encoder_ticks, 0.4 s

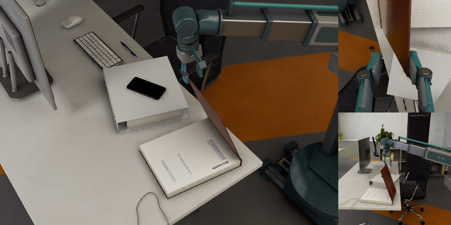R joints 28 100 123 123 0 -106 72, 644 -312 1052, -10 5 -99, 98 -16 -10, 39. Torso joints 667. Base. Camera 1345 568 2112, -38 -55 -74, -81 59 -3
2364,3185,123,123,2049,839,2866,39,667,0,0,2048

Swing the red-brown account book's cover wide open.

2453,3222,71,71,2170,820,2795,39,667,0,0,2048
